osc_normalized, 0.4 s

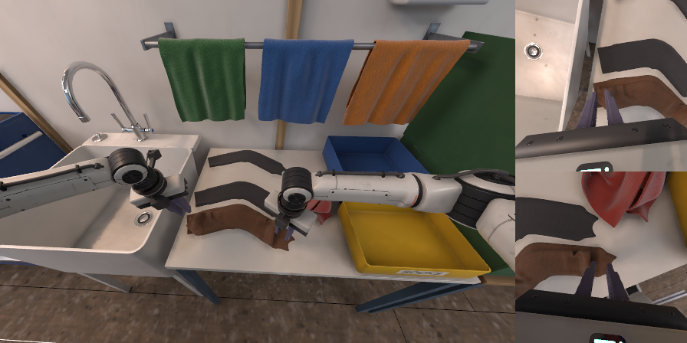R 403 -82 829, 7 0 -100, -60 -80 -4, 26. L 467 247 861, 21 -8 -97, 27 -95 14, 18. Base. Head 0 45. Camera 151 0 1360, 71 0 -71, 0 -100 0

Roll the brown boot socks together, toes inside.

[-0.058, -0.077, -0.152, 0.074, -0.018, -0.024, 0.60, 0.000, -0.001, 0.003, 0.000, 0.000, 0.000, 0.72, 0.000, 0.000, 0.000, 0.000, 0.000]
